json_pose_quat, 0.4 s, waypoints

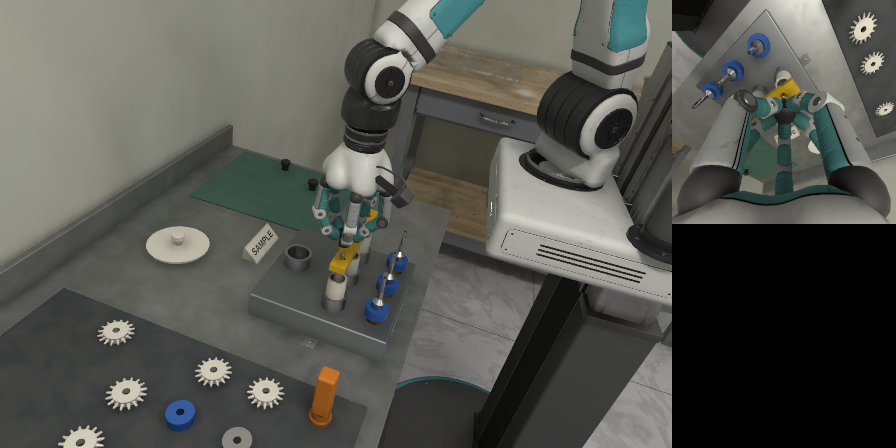R 376 235 206, 0 -1 -100, 100 -8 0, 18, tips 0 -16 145, 17 -5 145, 11 15 146, -9 14 145, -15 -4 145. Base. Camera 274 879 638, 15 -82 -54, -95 -27 15
{"arm": {"position": [0.376, 0.235, 0.206], "rotation": [0.003, 0.734, 0.679, -0.002], "gripper": 0.018, "thumb": [0.000, -0.016, 0.145], "index": [0.017, -0.005, 0.145], "middle": [0.011, 0.015, 0.146], "ring": [-0.009, 0.014, 0.145], "little": [-0.015, -0.004, 0.145]}, "base": [0.000, 0.000, 0.000]}

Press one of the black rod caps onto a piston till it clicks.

{"arm": {"position": [0.375, 0.234, 0.201], "rotation": [0.002, 0.734, 0.679, -0.001], "gripper": 0.035, "thumb": [0.000, 0.017, 0.118], "index": [-0.028, 0.011, 0.096], "middle": [-0.017, -0.025, 0.096], "ring": [0.018, -0.024, 0.097], "little": [0.027, 0.009, 0.098]}, "base": [-0.001, -0.001, 0.000]}
